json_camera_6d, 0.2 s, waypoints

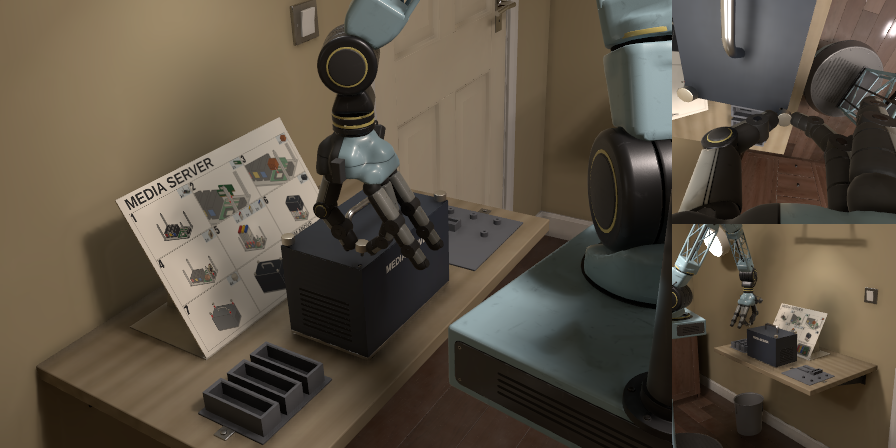R 38 23 1202, 7 89 45, 90 14 -42, 14, tips 0 -19 174, 30 106 172, 0 18 177, -30 106 172. Base. Camera 796, -8 -88 -46
{"arm": {"position": [0.038, 0.023, 1.202], "rotation": [0.439, -0.435, 0.786, 0.895, 0.141, -0.422], "gripper": 0.014, "thumb": [0.000, -0.019, 0.174], "index": [0.030, 0.106, 0.172], "middle": [0.000, 0.018, 0.177], "ring": [-0.030, 0.106, 0.172]}, "base": [0.000, 0.000, 0.000]}

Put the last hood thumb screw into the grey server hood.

{"arm": {"position": [0.036, 0.029, 1.205], "rotation": [0.440, -0.435, 0.785, 0.895, 0.142, -0.423], "gripper": 0.000, "thumb": [0.000, 0.017, 0.154], "index": [0.030, 0.108, 0.171], "middle": [0.000, -0.038, 0.137], "ring": [-0.030, 0.108, 0.170]}, "base": [0.000, 0.000, 0.000]}
